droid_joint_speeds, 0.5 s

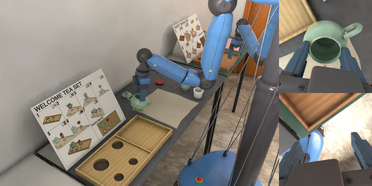R joints 24 0 114 0 -112 -24, 401 -361 121, 4 -2 -100, 0 -100 2, 94. L joints 52 -3 120 0 -112 26, 285 481 131, 5 7 -100, 98 -21 4, 61. Torso joints 746. Base. Camera -683 1070 863, 72 -44 -54, -51 -86 1

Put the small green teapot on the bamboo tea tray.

[0.00, 0.00, 0.00, 0.00, 0.00, 0.00, 0.00, 0.52, 0.22, -0.21, 0.01, 0.00, 0.20, 0.46, 0.000, 0.000, 0.000, 0.000]
